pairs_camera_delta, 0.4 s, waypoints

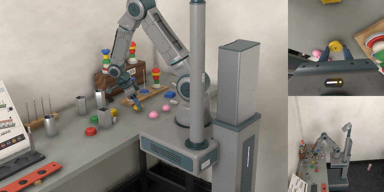R -26 44 1859, 46 78 43, -22 -37 90, 43. Base. Camera 789, -5 -92 -39

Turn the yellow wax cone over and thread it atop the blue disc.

position x=+11 y=-70 z=+2 rotation rx=+0.2 ry=+4.3 rz=+1.8 grip=-10 | base forward=+0 left=+0 turn_left=+0.0
